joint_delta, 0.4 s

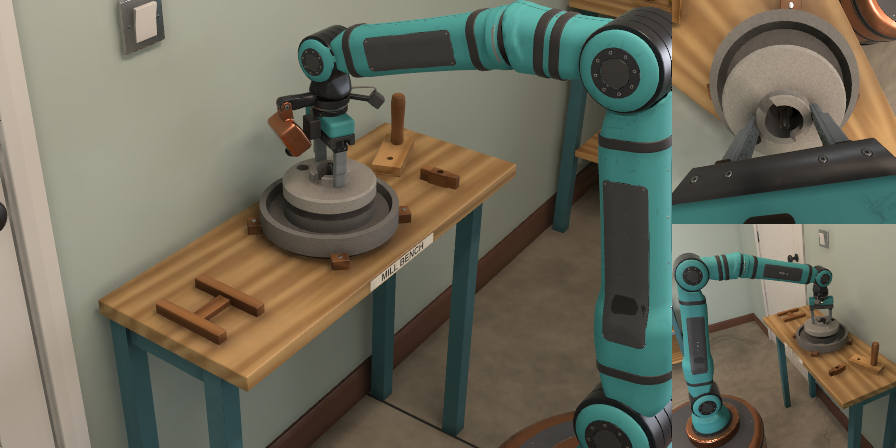R joints 10 4 105 0 71 -64, 672 -111 114, 0 0 -100, -81 59 0, 70. Base. Camera -127 1280 994, 42 -74 -53, -87 -49 0

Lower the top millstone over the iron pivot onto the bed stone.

R499500501500498501490 B500500500
